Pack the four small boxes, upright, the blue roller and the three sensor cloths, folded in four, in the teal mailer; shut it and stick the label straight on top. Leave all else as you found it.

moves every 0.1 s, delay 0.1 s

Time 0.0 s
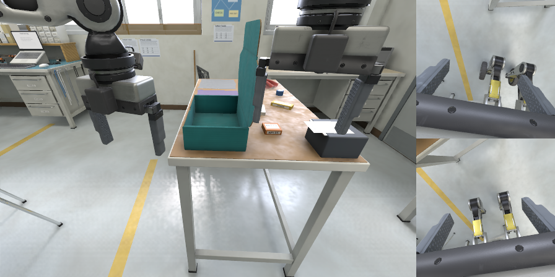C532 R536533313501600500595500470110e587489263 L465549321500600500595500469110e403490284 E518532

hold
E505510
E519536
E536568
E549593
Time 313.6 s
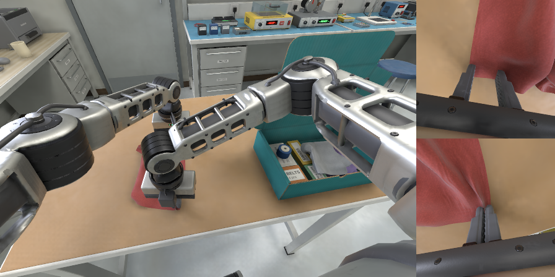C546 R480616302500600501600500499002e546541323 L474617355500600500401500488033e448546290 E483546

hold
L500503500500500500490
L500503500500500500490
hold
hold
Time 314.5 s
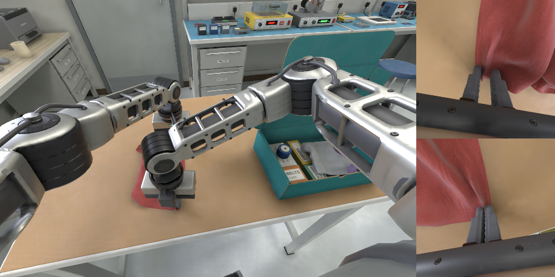C546 R480616302500600501600500499002e546541323 L474617355500600500401500488016e448546290 E483546

L499503500500500500493
hold
hold
L499503500500499500503
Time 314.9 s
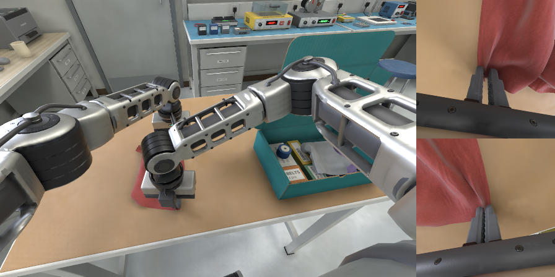C546 R480616302500600501600500499002e546541323 L474617355500600500401500488009e448546290 E483546

L499503500500499500495
L499503500499500500494
L500503500499501500494
L500503499500500500495
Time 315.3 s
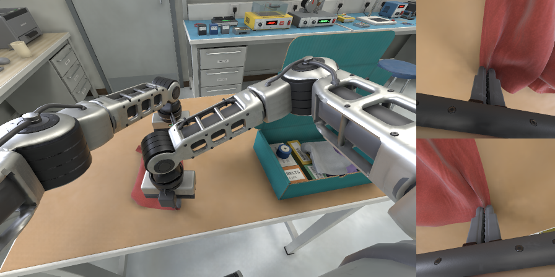C546 R480616302500600501600500499002e546541323 L474617355500600500401500487002e448546290 E483546

hold
hold
hold
hold
R500499499500497500500 L499498500
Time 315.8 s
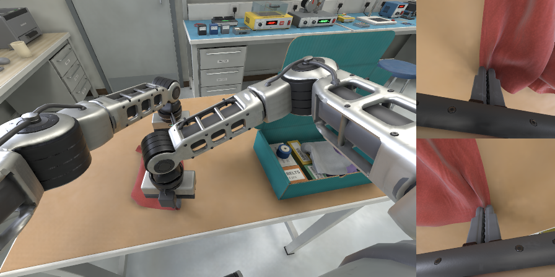C546 R480616302500600501600500499002e546541323 L474617355500600500401500487002e447546290 E483546

R500493499499494500500 L498493499e494492503
R500486499499491500500 L498485499500499500500
R500480499500489500500 L496479498500498500500
R500476499500489500500 L492476497500496500500
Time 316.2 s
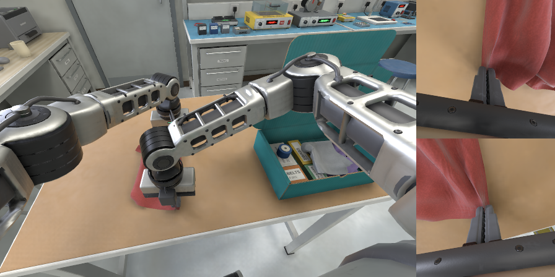C546 R480613301500600500600500507002e546539323 L473613355500600500401500487002e445542290 E483546

R500474499500490500500e500482501 L488474497500493500500
R501473499500491500500 L485472496499492500500
R501472499500492500500 L485472496499491500500
R502473500500491500500 L485473495500490500500
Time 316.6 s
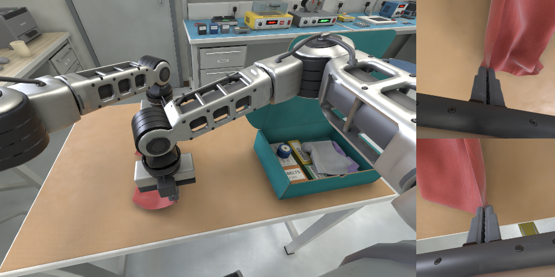C546 R480601301500600500597500523002e547532324 L468601353500600500402500478002e436535290 E483546

R502474500500489500500 L483474494500490500500
R503475502500488499500 L482475494500488499500e479483494
R504476504500487499500 L481476493500486500500e480481493
R505476504500486500500 L481476493499486500500
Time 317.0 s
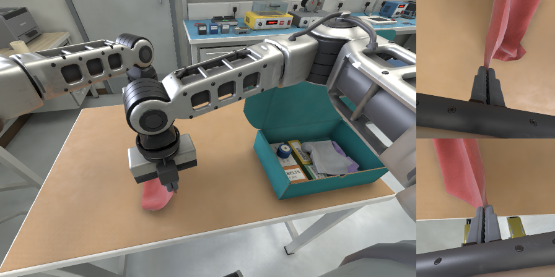C546 R481591301500600500593500536002e549525324 L462591351500600500406500465002e426528288 E483546

R505477504500486500500 L481477492499486500500
R505478506500486500500 L482478492500486500500
R505480507499486500500e509489499 L483480492500486500500
R505483509499485500500 L485482492500485500500
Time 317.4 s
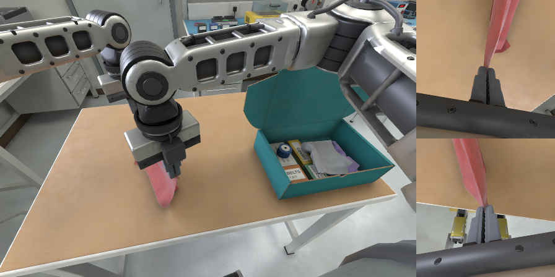C546 R484579303500600501582500557002e553521324 L453579347500600500418500443002e418522284 E483546

R505485511500485500500 L487485491500485500500
R506486512500486500500 L487486491499486500500
R506486512500486500500 L487486491499486500500
R506486511500485500500 L488486491500485500500
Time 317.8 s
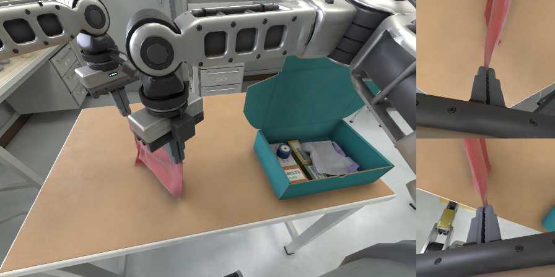C546 R486572308500600500567500574002e557518323 L446572344500600500433500426002e411518280 E483546

R505487511500485500500 L488487491500485500500
R505488514500486500500 L490488491500486500500
R504491516500486500500 L492490492500486500500
R504492517500485500500 L494492492500485500500e493493493
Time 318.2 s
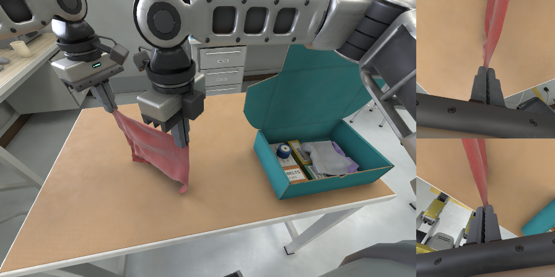C546 R488566313500600500549500587002e560517323 L441566340500600500451500413002e406515276 E483546

R504492518500485500500 L495492492499485500500e494492492
R504492518501486500500 L495491492499485500500
R503492518501486500500 L494492491500486500500
R502492518500485500500 L495493491500486500500
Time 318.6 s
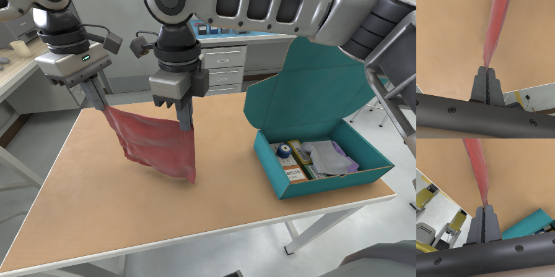C546 R490562321500600500528500596002e562517322 L439562336500600500472500404002e403512273 E483546

R502493518500485500500e502496499 L496494492500485500500
R501496519500486500500 L498495493500485500500
R499497520500486500500 L498496493500486500500
R498498520500485500500 L499497493500486500500
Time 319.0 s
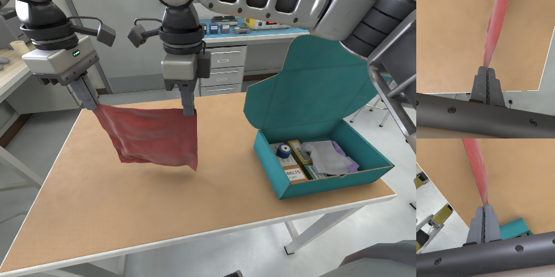C546 R491559329500600500506500600002e562516322 L437559332500600500494500400002e400510270 E483546

R498497520501486500500 L499498493500486500500
R499498517501489500500 L499498494500488500500
R499499511500492500500 L500499496499492500500e499495497
R499500505500495500500 L500500498499496500500
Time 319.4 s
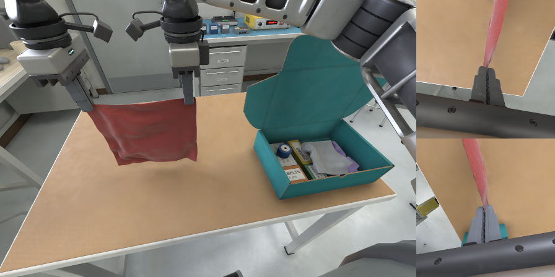C546 R490558338500600500486500599002e560516323 L436558329500600500515500401002e398509268 E483546

R500500502
L500500500
hold
hold
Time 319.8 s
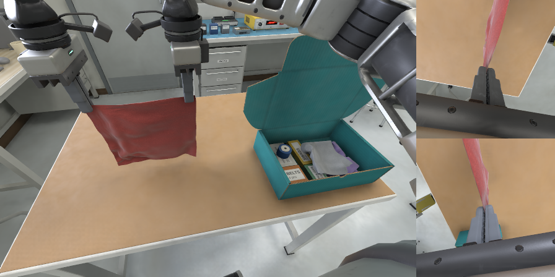C546 R490558339500600500481500598002e559517323 L436558329500600500518500402002e398509268 E483546

hold
hold
hold
hold
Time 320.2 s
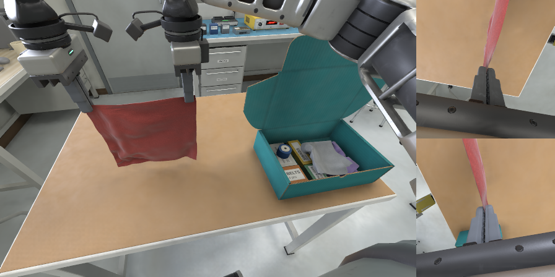C546 R490558339500600500481500598002e559517323 L436558329500600500518500402002e399509268 E483546

hold
hold
hold
hold
